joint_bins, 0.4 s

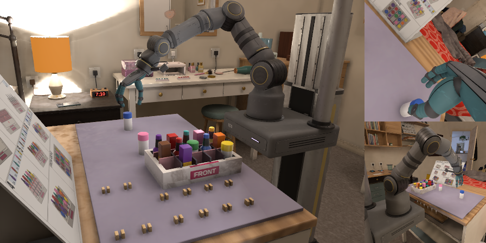R joints 73 38 68 104 -48 29 13, 541 -114 117, 0 0 -100, 100 3 0, 46, tips 12 10 105, 18 69 106, 4 68 105. Torso joints 471. Base. Camera 767 843 377, -38 -87 -32, -92 39 2

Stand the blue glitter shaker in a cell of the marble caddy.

128 138 122 123 125 126 120 146 128 128 128 128 128 128 128 128 128 128 128 128 128
